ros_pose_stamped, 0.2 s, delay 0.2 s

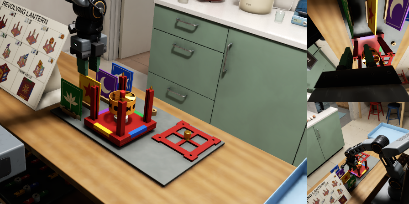R 485 38 192, 0 1 -100, 100 0 0, 32. Base. Camera -194 -771 661, 69 55 -47, 66 -74 10
pose: {position: {x: 0.4855, y: 0.0375, z: 0.1920}, orientation: {x: -0.705, y: -0.709, z: -0.003, w: 0.002}}
gripper: {position: 0.0318}
base: {forward: 0.0000, left: 0.0000, turn_left: 0.000}

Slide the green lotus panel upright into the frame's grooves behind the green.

pose: {position: {x: 0.4632, y: 0.0948, z: 0.1574}, orientation: {x: -0.705, y: -0.709, z: -0.004, w: 0.005}}
